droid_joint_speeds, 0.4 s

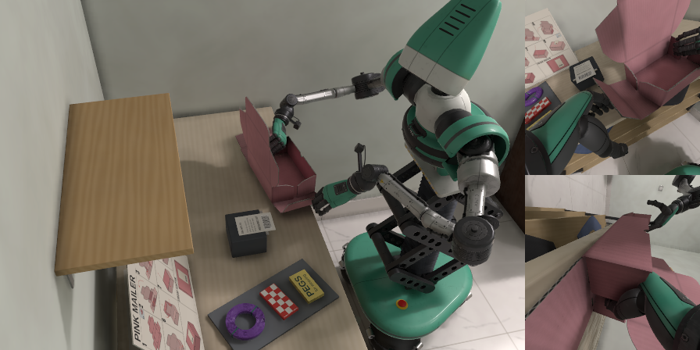R joints 18 50 -12 98 104 -49 -129, 570 -243 39, 83 20 -53, -22 98 4, 0, tips 16 40 124, 22 54 126, 4 52 125, -12 52 121, -28 50 109. L joints 79 67 -81 137 50 -61 80, 418 93 90, -9 -33 -94, -99 8 6, 73, tips 15 -3 125, 21 -90 126, 4 -91 125, -12 -91 122, -27 -89 109. Torso joints 200. Base. Camera 884 1207 1285, -16 -72 -67, -98 21 0

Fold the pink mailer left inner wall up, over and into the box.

[-0.01, 0.00, 0.01, 0.01, 0.00, 0.00, 0.01, 1.00, 0.000, 0.000, 0.000, 0.000, 0.000, 0.000, 0.000, 0.000, 0.000, 0.000, 0.000, 0.000, 0.000, 0.000, 0.000, 0.11, -0.30, 0.07, -0.16, 0.03, 0.01, -0.23, 0.24, 0.000, 0.000, 0.000, -0.002, -0.001, -0.002, 0.000, 0.000, 0.000, 0.000, 0.000, 0.000, 0.000, 0.000, 0.000, 0.000, 0.000, 0.000, 0.000]
